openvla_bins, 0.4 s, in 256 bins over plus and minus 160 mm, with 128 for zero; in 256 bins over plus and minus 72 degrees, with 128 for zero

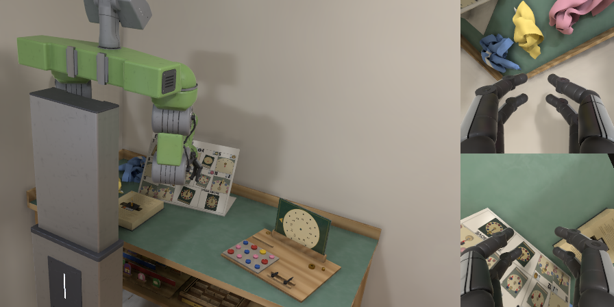R -185 105 1936, -3 97 26, -88 9 -46, 62, tips 18 -43 147, 18 35 147, -18 33 147, -18 -34 147. L -653 -127 2049, -2 77 63, -90 27 -35, 30, tips 18 23 147, 18 -23 147, -18 -23 147, -18 23 147. Base. Camera 1816, 9 -92 -37

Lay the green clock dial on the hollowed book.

204 123 120 131 121 127 68 128 140 128 128 123 128 128 124 128 128 133 128 128 128 128 128 128 128 60 128 128 128 128 128 128 128 128 128 128 128 128 128 128 128
